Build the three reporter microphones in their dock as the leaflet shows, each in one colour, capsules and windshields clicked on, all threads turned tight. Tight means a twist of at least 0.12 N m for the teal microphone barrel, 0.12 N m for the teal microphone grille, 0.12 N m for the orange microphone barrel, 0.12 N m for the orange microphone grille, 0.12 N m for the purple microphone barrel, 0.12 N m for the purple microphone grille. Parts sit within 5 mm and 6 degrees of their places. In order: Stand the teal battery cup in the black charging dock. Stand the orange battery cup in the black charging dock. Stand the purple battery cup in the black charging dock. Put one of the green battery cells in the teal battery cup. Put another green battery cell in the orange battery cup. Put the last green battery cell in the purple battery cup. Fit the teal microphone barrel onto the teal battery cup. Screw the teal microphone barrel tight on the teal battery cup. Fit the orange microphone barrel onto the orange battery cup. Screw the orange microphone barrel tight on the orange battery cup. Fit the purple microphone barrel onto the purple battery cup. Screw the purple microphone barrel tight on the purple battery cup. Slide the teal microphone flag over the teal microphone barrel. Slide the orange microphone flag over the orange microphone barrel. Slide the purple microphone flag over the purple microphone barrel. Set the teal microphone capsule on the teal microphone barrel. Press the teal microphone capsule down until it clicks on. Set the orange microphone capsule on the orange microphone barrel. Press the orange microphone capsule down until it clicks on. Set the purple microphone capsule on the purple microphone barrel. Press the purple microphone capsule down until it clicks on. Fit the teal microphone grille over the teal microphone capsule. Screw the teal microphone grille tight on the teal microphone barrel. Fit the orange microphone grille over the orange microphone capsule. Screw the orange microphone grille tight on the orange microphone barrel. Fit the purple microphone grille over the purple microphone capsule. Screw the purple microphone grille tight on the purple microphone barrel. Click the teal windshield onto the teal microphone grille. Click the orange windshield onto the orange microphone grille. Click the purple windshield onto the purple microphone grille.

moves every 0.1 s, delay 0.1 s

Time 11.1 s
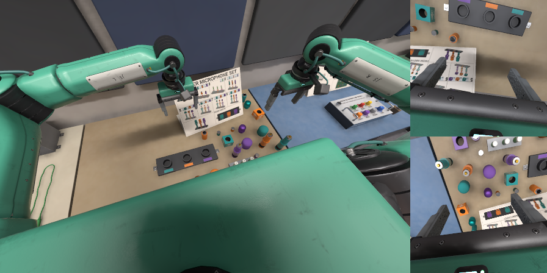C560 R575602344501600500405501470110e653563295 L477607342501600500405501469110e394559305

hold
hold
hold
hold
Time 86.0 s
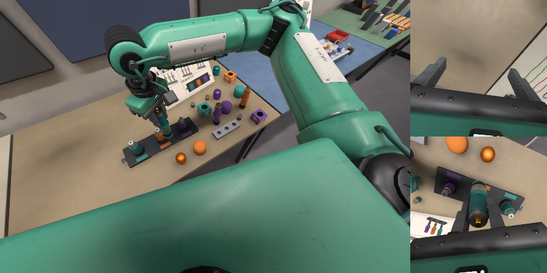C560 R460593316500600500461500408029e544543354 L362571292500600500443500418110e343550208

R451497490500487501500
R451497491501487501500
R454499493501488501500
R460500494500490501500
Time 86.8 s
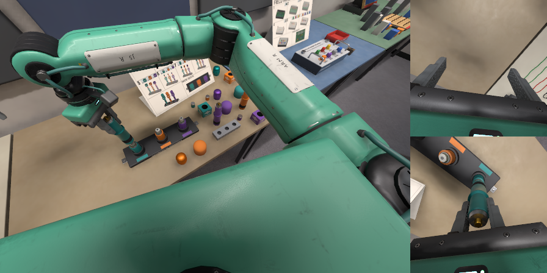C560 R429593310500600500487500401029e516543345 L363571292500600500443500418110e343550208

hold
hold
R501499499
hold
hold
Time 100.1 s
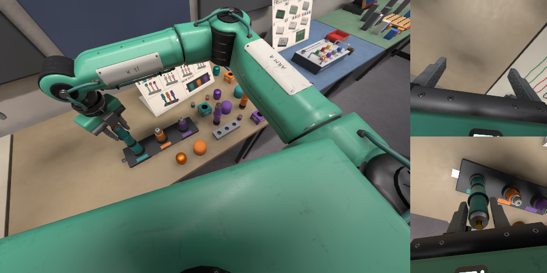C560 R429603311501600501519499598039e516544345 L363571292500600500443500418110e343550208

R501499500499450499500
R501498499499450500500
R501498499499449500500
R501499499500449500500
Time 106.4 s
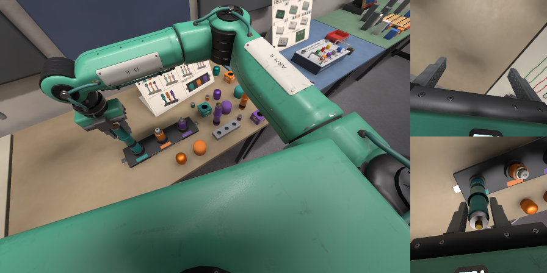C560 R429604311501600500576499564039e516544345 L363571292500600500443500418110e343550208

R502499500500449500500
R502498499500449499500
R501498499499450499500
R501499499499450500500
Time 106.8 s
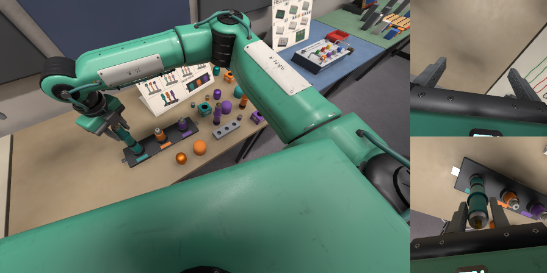C560 R429604311501600501519499598039e515546345 L363571292500600500443500418110e343550208

R501499499499449500500
R501499499500449499500
R501499500500450499500
R502498500499450500500
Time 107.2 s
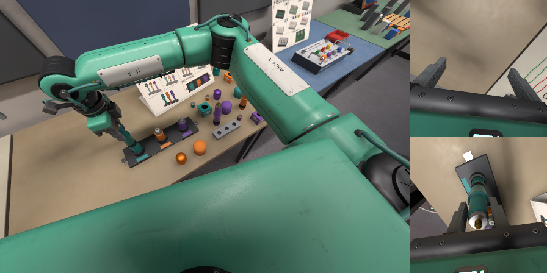C560 R429604311501600501438500578039e515547345 L363571292500600500443500418110e343550208

R502498499499449500500
R502499499499449499500
R501499499500449499500
R500499499500450500500
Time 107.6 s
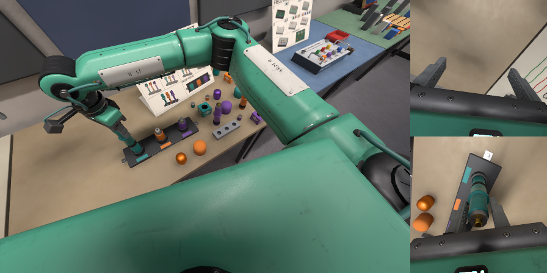C560 R429603311501600501401500513039e515548345 L363571292500600500443500418110e343550208

R501499499499450500500
R502498499499449499500
R502498500500451499500
R501499499500463499500
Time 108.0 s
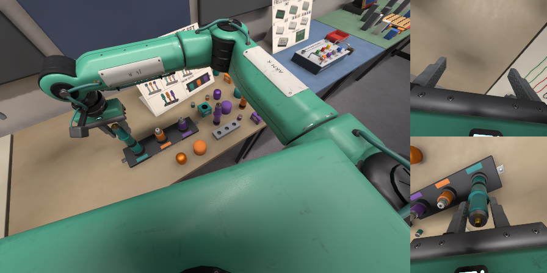C560 R429603311500600501419501441039e515549346 L363571292500600500443500418110e343550208

R501499499500477500500
R501499499500489500500
hold
hold
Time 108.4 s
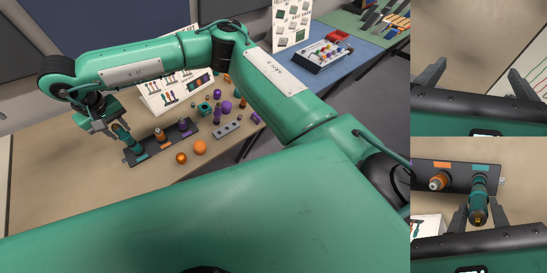C560 R429603311501600501434501425039e515549345 L363571292500600500443500418110e343550208

R501499500500500500480
hold
hold
hold
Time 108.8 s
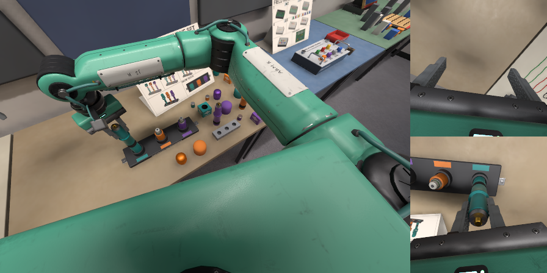C560 R429603311500600500434500425029e515549346 L363571292500600500443500418110e343550208

R502500500500501500500
R502502500500508500500
R502505499501518500500
R502506499501533500500
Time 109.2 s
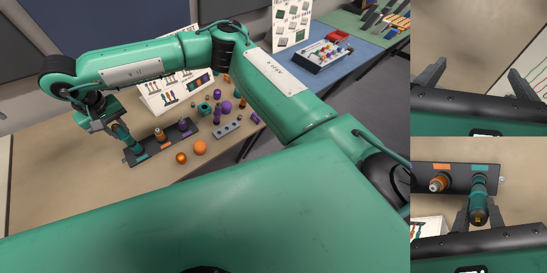C560 R429603311500600500421500439029e515550346 L363571292500600500443500418110e342550209

R501507500501546500500
R501507500501553500500
R501507500501554500500
R502508500502554500500
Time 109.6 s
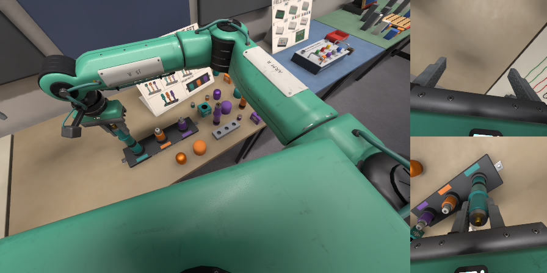C560 R429603311500600499401500513029e515549346 L362571292500600500443500418110e342550209

R502508500502555500500
R501508500502555500500
R501509500502554500500
R501509500502554500500
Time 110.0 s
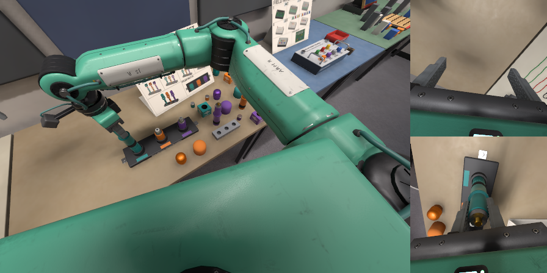C560 R429603311500600499433501575029e515548346 L362571292500600500443500418110e342550209

R502510500502554500500
R501510501502555500500
R501510501502555500500
R501511501502554500500
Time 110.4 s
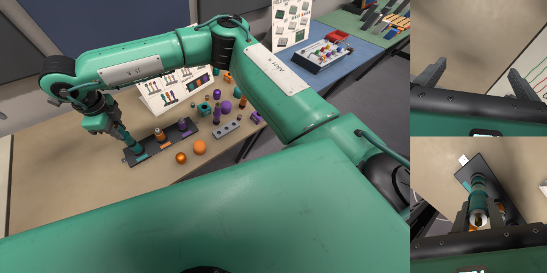C560 R429603311500600499519501598029e515547346 L362571292500600500443500418110e342551209

R501511501502552500500
R501512501502540500500
R501513501502527500500
R501514501502521500500
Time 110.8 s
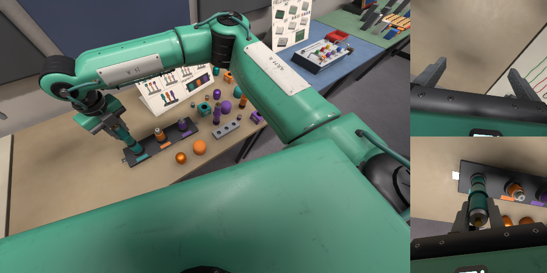C560 R429603311500600499564500577029e515546346 L362571292500600500443500418110e342551209

R501514501501520500500
R501515501501523500500
R501515501501527500500
R501516501501528499500
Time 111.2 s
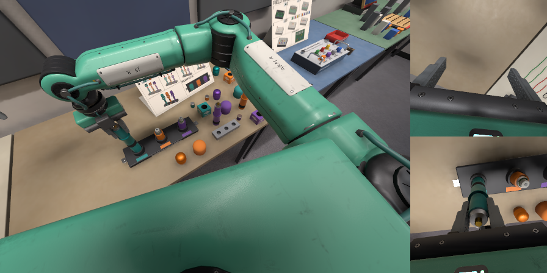C560 R429603311500600499586501551029e515545346 L362571292500600500443500418110e342551209

R501516501501528499500
R502516501501528500500
R502517501501528500500
R501517501501528499500
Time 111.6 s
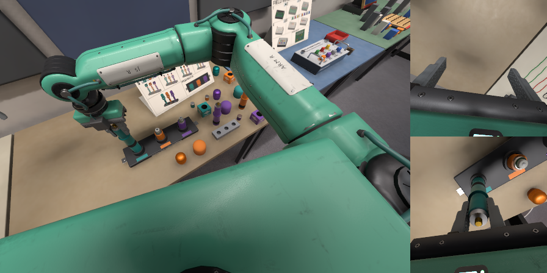C560 R429604311499600499599501512029e515544346 L362571292500600500443500418110e342551209

R501518501501527499500e498510500
R500500500500500500500e500501500
Re500500500
R501500500
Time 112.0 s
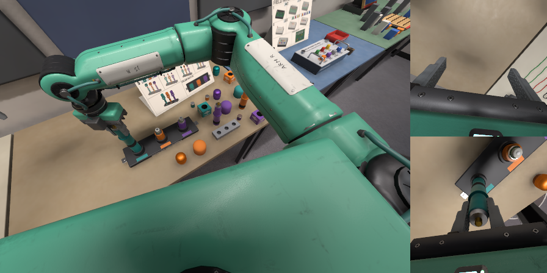C560 R429603311500600499600500501029e516544345 L362571292500600499443500418110e343550208

hold
hold
R501500499500500500521
hold
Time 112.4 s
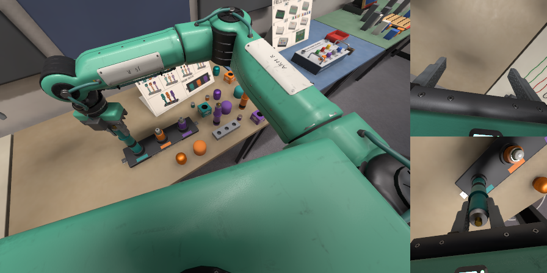C560 R429604311499600500600501501035e516544345 L363571292500600500443500418110e343550208

hold
hold
R502499499
R502493499
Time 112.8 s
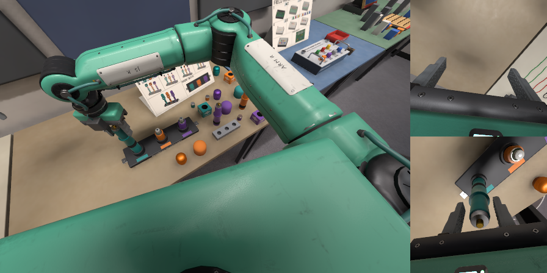C560 R429604310500600499600500501050e516544345 L363571292500600500443500418110e343550208

R501484499
R501472499
R502460499
R506460502500497500500
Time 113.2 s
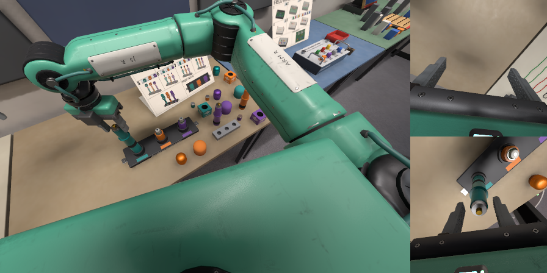C560 R429590311500600499600500502050e516538345 L363571292500600500443500418110e343550208

R513469505500493500500
R525482512500487500500
R537493519500480500500
R544500523499475500500
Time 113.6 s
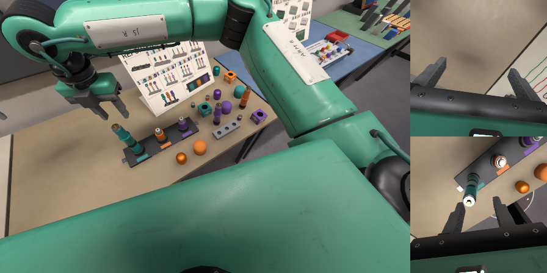C560 R441584318499600500597501526050e527534348 L363571292500600500443500418110e343550208

R546504524499473500500
R546507524500473500500
R546508523500474500500
R546508523500474499500
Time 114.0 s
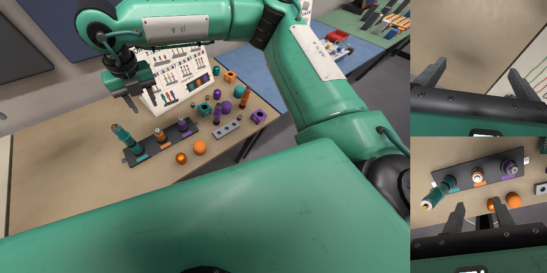C560 R459586327499600499581501558050e548540355 L362571292500600500443500418110e343550208

R546509524500473499500
R546508524500473500500
R546508524500473500500
R546508524500473500500
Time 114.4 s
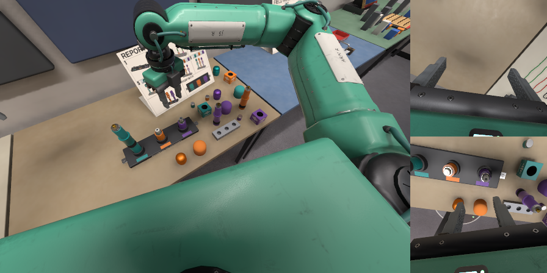C560 R478590338499600500551501586050e569545356 L362571292500600500443500418110e342550208

R545508524499474500500
R546508524499474500500
R546508524500473500500
R546508523500473500500
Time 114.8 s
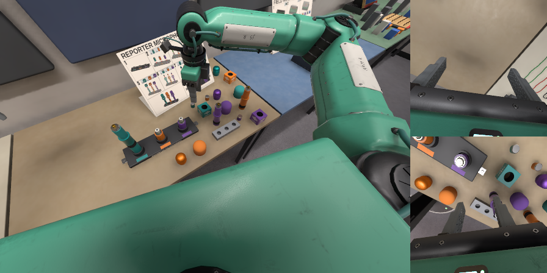C560 R500595351499600499508501600050e590551352 L362571291500600500443500418110e342550208

R546508524500473500500e542504484
R546508524500473500500e539505483
R546507524500473500500e536506482
R546508524501473500500
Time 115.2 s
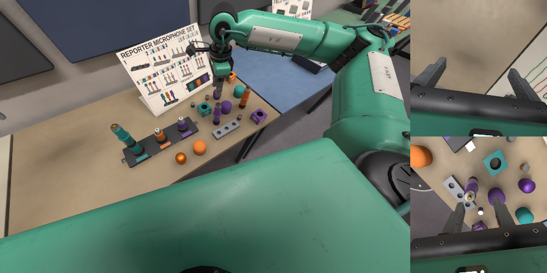C560 R520598362500600499468501595050e608553344 L362571292500600500443500418110e342550208

R546509524501474500500
R545508524500474501500
R545508524500473500500
R543507522500474500500
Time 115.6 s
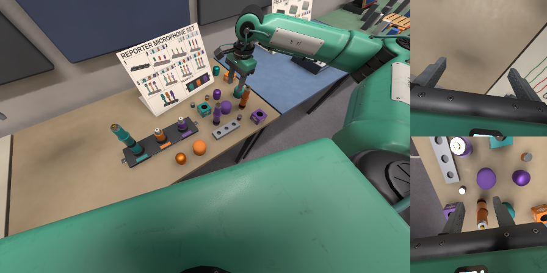C560 R537602372499600499437500578050e622556335 L362571292500600500443500418110e342550208

R539507520500477500500
R531505516501482500500
R520503510501488500500
R510501505500494500500
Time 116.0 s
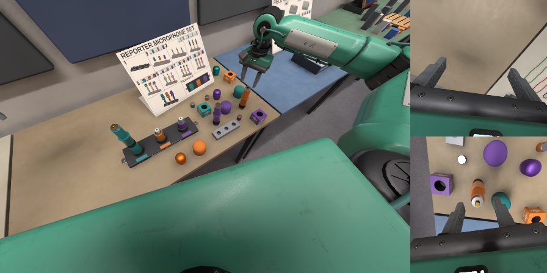C560 R550604379499600500419500558050e629557330 L362571292500600500443500418110e342550208

R504500501
hold
hold
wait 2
R499499499
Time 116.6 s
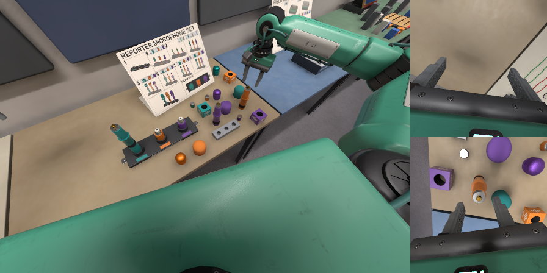C560 R551604380499600499418500557050e629557329 L362571292500600500443500418110e342550208

hold
hold
R501500500
R501505500501499500500
R501512500
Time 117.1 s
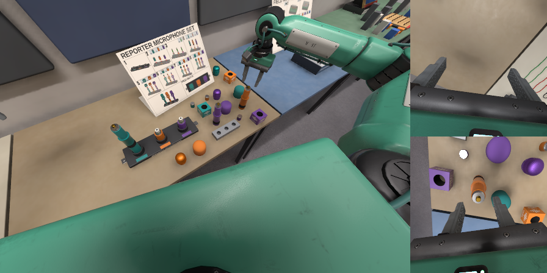C560 R551605380500600499418500557050e629557330 L362571292500600500443500418110e342550208

R501521499e500504500
R501527499e500505500
R501529499
R501527499
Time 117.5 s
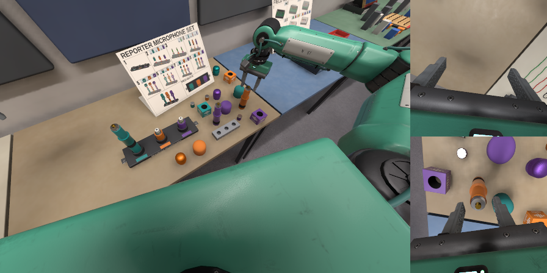C560 R551614380500600500417500556050e629559329 L362571292500600499443500418110e342550208

R501518499500500499500
R501509499
R500503499
hold
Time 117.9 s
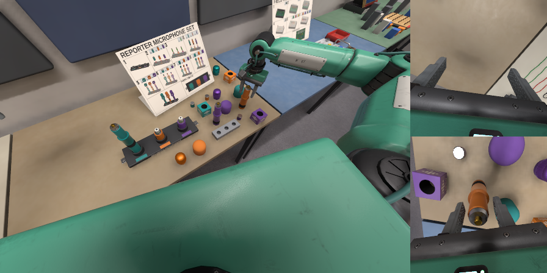C560 R551621380501600500417501556050e629561329 L362570292500600500443500418110e342550208

hold
R501499500501500500469
hold
hold
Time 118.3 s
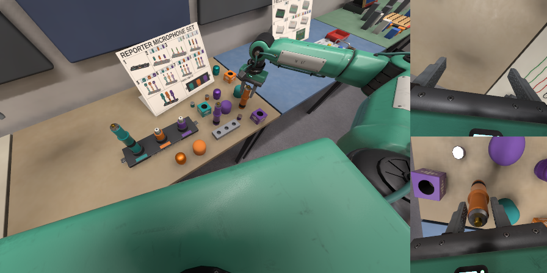C560 R551621380501600501417500556029e629561329 L362570292500600500443500418110e342550208

hold
R500499499
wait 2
R500488499
R498476498500499501500
R491462496500496501500
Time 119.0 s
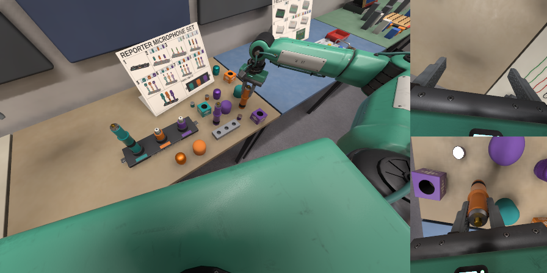C560 R551618380500600501417500556029e629560329 L362570292500600499443500418110e342550208

R482454494500493500500
R473457492499489500500
R467466490499486500500e477488520
R462479488500484500500e474490520
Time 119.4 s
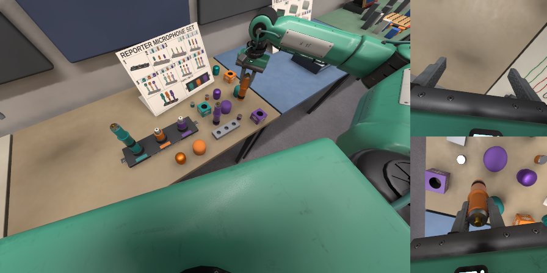C560 R540600377500600500409500542029e622555335 L362571292500600499443500418110e342550208

R458489486500482500500e471493521
R458494485500481500500
R458493484500481500500
R458493482500481500500 L501499499
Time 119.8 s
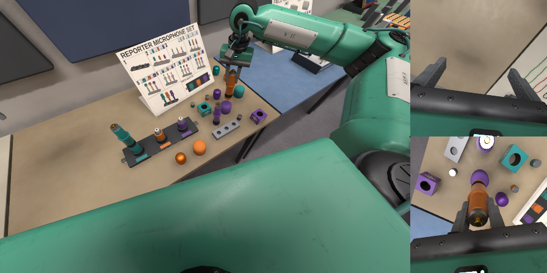C560 R524596371500600500402500518029e610553344 L362571292500600499443500418110e342550208

R459493481500481500500
R460493481500481501500
R460493480500481501500
R461493479500481500500
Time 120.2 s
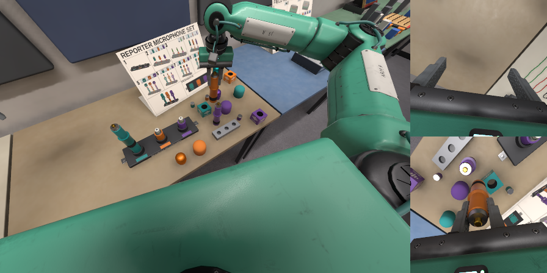C560 R505594363500600500401500489029e594552351 L362571291500600500443500418110e342550208

R461493478500481500500
R462493477500481500500e462494510
R463494477500481500500e463492508
R463495476500481500500
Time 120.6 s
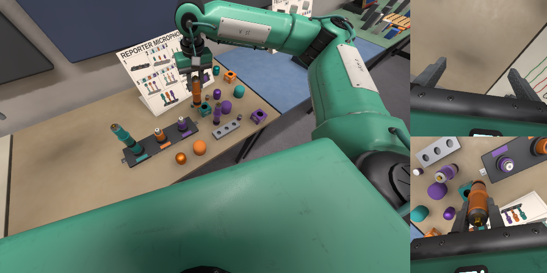C560 R488592353501600500408501461029e578549355 L362571291500600500443500418110e342551208

R464496474500481501500
R464497473500481501500
R465499473500481500500
R465501472500481500500
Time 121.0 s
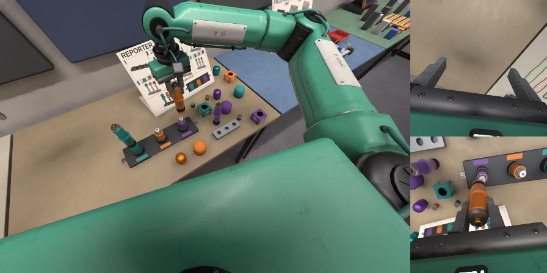C560 R470590341500600500426501433029e560548356 L362571291500600500443500418110e342550208

R466503471500482500500
R469504472500483500500
R473504475500484501500
R481503481500488501500
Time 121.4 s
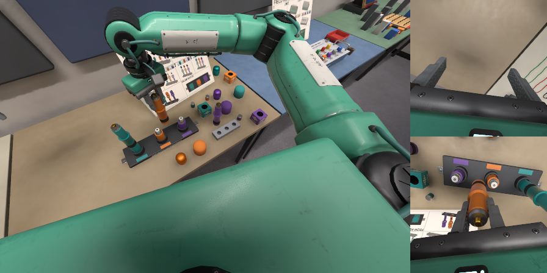C560 R456592329500600500446500416029e544549355 L362571292500600500443500418110e343550208

R489501488500493500500
R496500494
R500499498
hold
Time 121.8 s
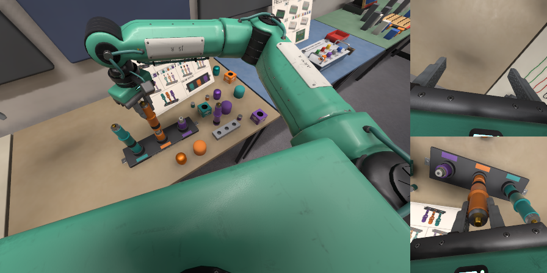C560 R452593326501600500452501412029e540549354 L363571292500600500443500418110e343550208

hold
hold
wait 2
R502498500
hold
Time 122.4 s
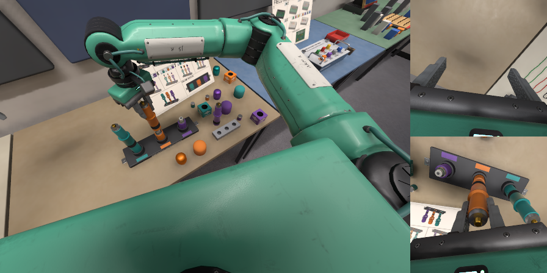C560 R452593326500600500452500413029e540549354 L362571292500600500443500418110e343550208

R502499499
hold
hold
R499504501
R497509502500499501500
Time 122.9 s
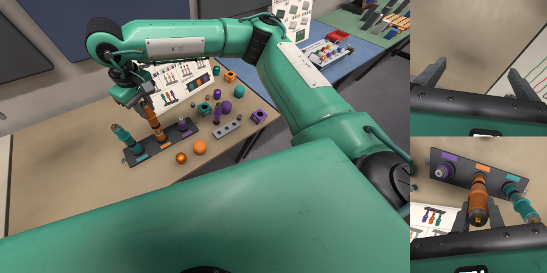C560 R452594326500600500452500413029e540550354 L362571292500600500443500418110e343550208

R498512501
R500513500
R501513499
R502512499
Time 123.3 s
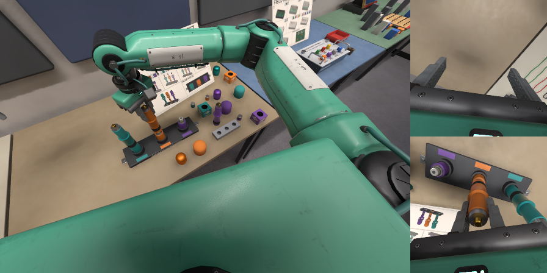C560 R451600326500600500452500412029e539553354 L362571292500600500443500418110e343550208

R502510499
R501508499
R501504499
hold
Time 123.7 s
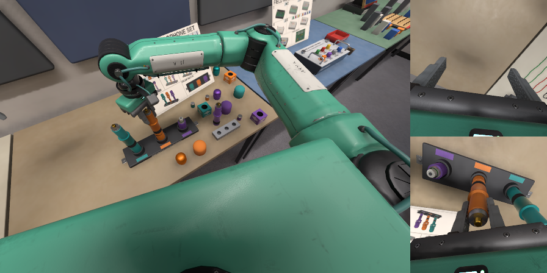C560 R451603327499600500452500412029e539555355 L362571292500600500443500418110e342550208

hold
hold
R502504500500508500500
R502505500500518500500
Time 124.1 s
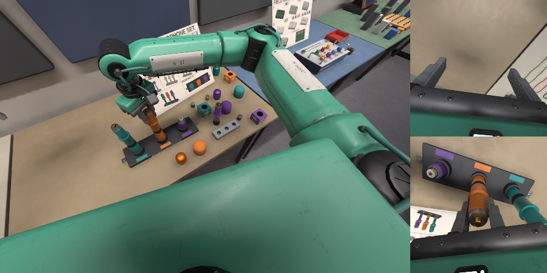C560 R451603327499600500448500414029e540555355 L362571292500600500443500418110e342550208

R502505501500533500500
R502505501500546500500
R503505501500552500500
R503505501501553500500
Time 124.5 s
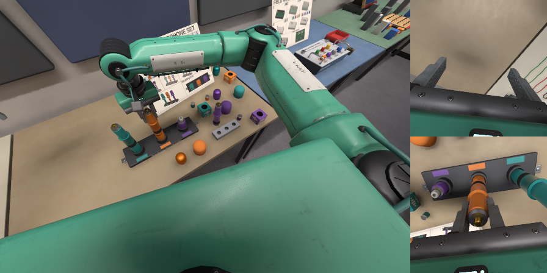C560 R451603327500600500408500460029e540555355 L362571292500600500443500418110e342550209

R503505501501553500500
R503505501501553500500
R504505500501553500500
R504505500501553500500
